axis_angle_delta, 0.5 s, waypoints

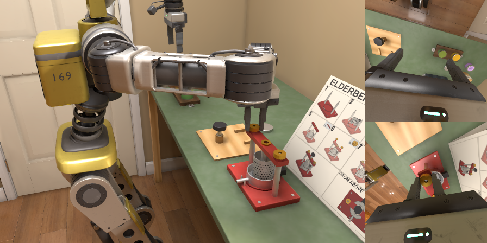R 426 -181 955, 0 0 -100, 97 -24 0, 28. L 314 253 1095, 0 0 -100, 0 100 0, 110. Base. Camera 6 -936 1417, 24 85 -46, 96 -28 -3

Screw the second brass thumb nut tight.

right position: 0.0 0.0 0.1; rotation: 0.00 0.00 1.00 6.7; gripper: 4.3
left position: 0.0 0.0 0.0
base: 0.0 0.0 0.0
